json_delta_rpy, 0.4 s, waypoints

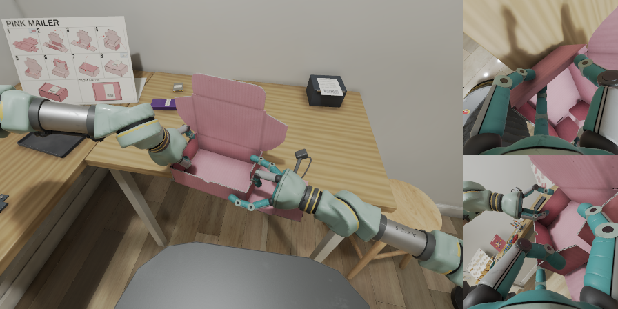R 444 31 891, 35 94 -3, 15 -9 -98, 96, tips 0 28 100, 66 31 147, -58 33 146. L 501 207 855, 46 -10 -88, 86 -20 47, 44, tips 0 65 146, 15 -10 147, -6 -1 144. Base. Head 8 48. Camera 101 11 1341, 66 9 -75, 14 -99 0

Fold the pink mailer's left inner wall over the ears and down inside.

{"right": {"position": {"x": 1.0, "y": -1.3, "z": -6.9}, "rotation": {"roll": 0.2, "pitch": 2.1, "yaw": -0.1}, "grip": 0.72, "thumb": {"thumb_x": 0.0, "thumb_y": -1.1, "thumb_z": -1.9}, "index": {"index_x": 2.6, "index_y": 16.5, "index_z": -5.5}, "middle": {"middle_x": 0.3, "middle_y": -0.3, "middle_z": 0.1}}, "left": {"position": {"x": 0.9, "y": 1.4, "z": -1.6}, "rotation": {"roll": -0.5, "pitch": 0.2, "yaw": 0.0}, "grip": 0.20, "thumb": {"thumb_x": 0.0, "thumb_y": -0.3, "thumb_z": 0.2}, "index": {"index_x": -6.1, "index_y": 1.4, "index_z": -2.1}, "middle": {"middle_x": 8.4, "middle_y": 1.6, "middle_z": -5.4}}}
